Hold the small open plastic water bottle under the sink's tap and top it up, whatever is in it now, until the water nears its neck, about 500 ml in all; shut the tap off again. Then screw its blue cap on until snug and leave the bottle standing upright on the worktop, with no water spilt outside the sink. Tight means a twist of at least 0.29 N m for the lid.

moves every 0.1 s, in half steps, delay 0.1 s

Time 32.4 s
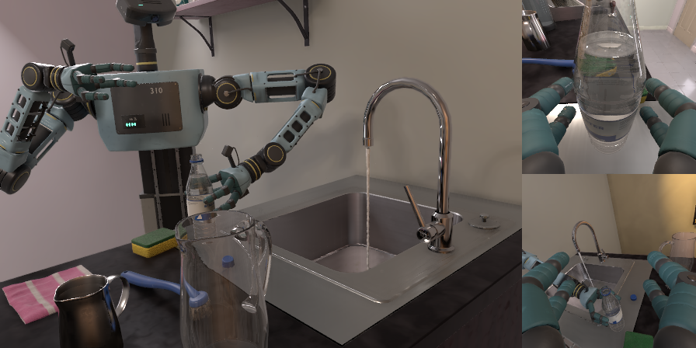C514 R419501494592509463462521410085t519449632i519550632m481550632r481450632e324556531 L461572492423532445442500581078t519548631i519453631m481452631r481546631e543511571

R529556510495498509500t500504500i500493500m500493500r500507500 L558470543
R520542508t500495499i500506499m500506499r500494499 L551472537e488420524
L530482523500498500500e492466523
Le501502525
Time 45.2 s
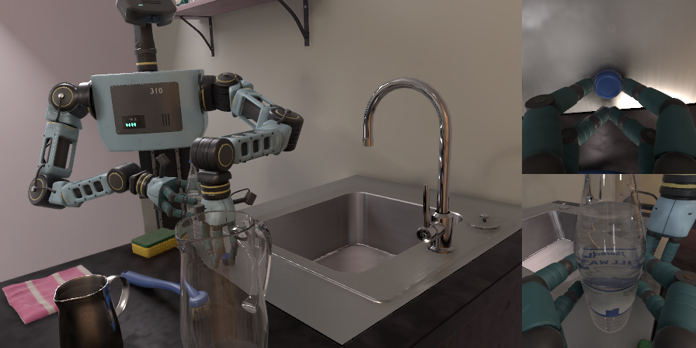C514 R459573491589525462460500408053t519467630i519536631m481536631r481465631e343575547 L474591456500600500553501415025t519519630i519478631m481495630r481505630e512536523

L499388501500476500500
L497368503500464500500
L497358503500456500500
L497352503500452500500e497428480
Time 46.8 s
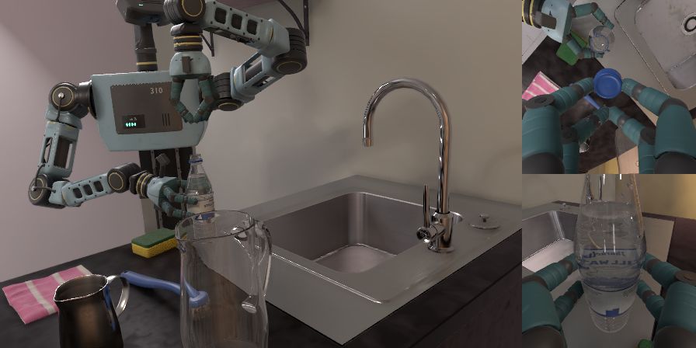C514 R459573492589525462461500408053t519467630i519536631m481536631r481465631e343575547 L463520481500600499600500499025t519519630i519478631m481495630r481505630e517488528

L483496533
L491498516501496501500
hold
hold
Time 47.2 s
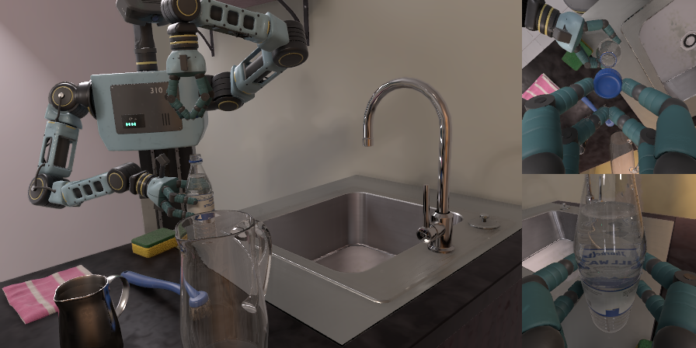C514 R459573491589525462461500408053t519467630i519536631m481536631r481465631e343575547 L460519486500600500600500506025t519519630i519478631m481495630r481505630e518484532

hold
L497508506497500500500
L497520506494500500500
L497544509489500500500
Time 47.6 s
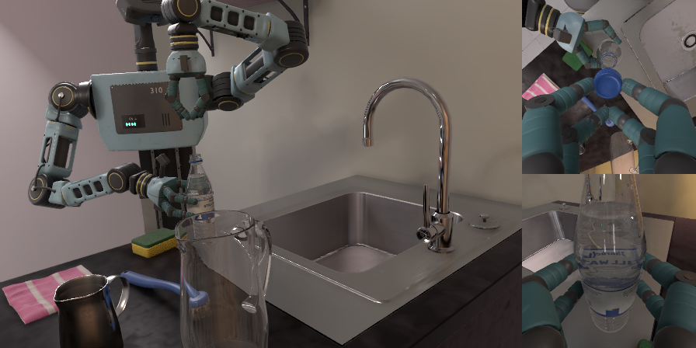C514 R459573491589525462460500408053t519467630i519536631m481536631r481465631e343575547 L460520486499600499600501506025t519519630i519478631m481495630r481505630e518484532

L499564510483500503500
L499578513480500503500
L499580513479500505500
L499566513483500503500
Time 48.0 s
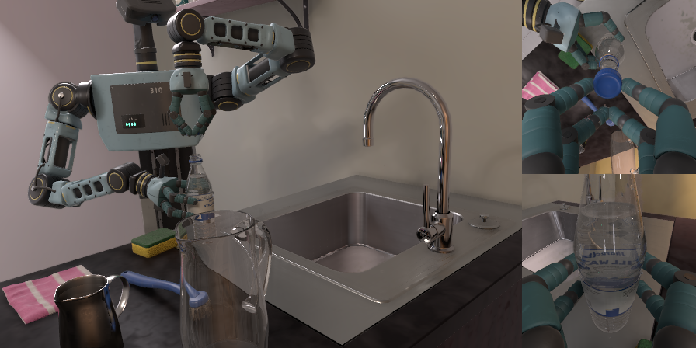C514 R459573491589525462461500408053t519467630i519536631m481536631r481465631e343575547 L460530487498600490600502506025t519519630i519478631m481495630r481505630e523488534

L499548510487500502500
L497532506
L497522503
L496512496
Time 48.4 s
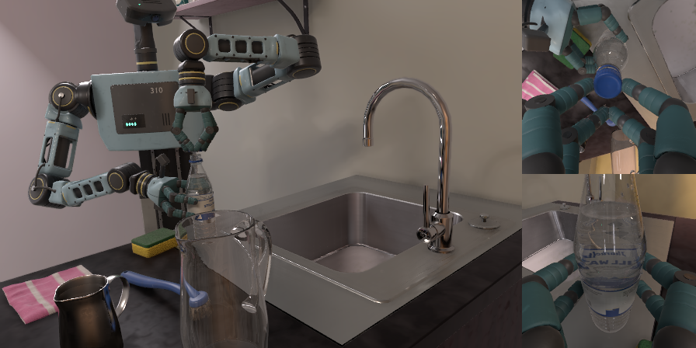C514 R459573491589525462461500408053t519467630i519536631m481536631r481465631e343575547 L460539488497599483600504506025t519519630i519478631m481495630r481505630e527492536

L495506490
L495504490510500498500
L497506492520500497500
L496508496527500495500
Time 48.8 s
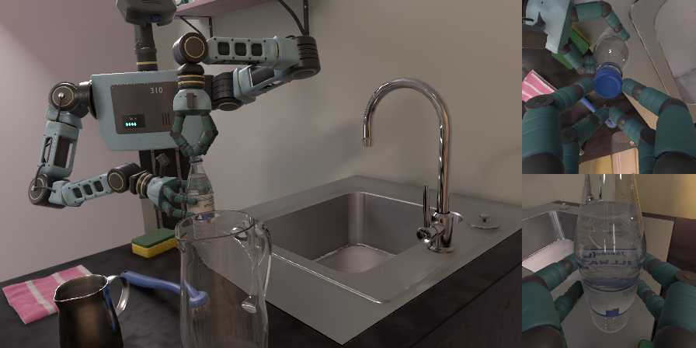C514 R459573491589525462460500408053t519467630i519536631m481536631r481465631e343575547 L460540487497599486600503506025t519519630i519478631m481495630r481505630e526492535

L496508499525500496500
L497508503517500497500
L499506504510500498500
hold
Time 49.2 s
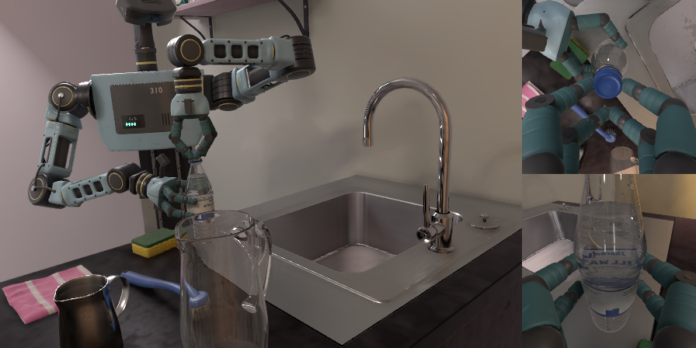C514 R459573491589525462460500408053t519467630i519536631m481536631r481465631e343575547 L460541486499600498600501506024t519519630i519478631m481495630r481505630e522492531

hold
L497500503
hold
hold
